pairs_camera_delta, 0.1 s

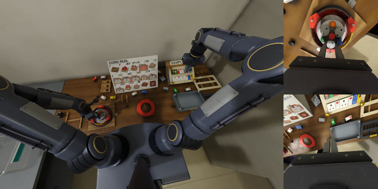R 299 -160 637, 0 50 87, 100 1 0, 3. L -360 162 715, 0 49 87, 64 67 -38, 27. Base. Camera 1588, 0 -50 -87

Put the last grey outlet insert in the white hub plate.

R: grip=+3 | L: position x=+0 y=+1 z=+2 grip=-5 | base forward=+0 left=+0 turn_left=+0.0
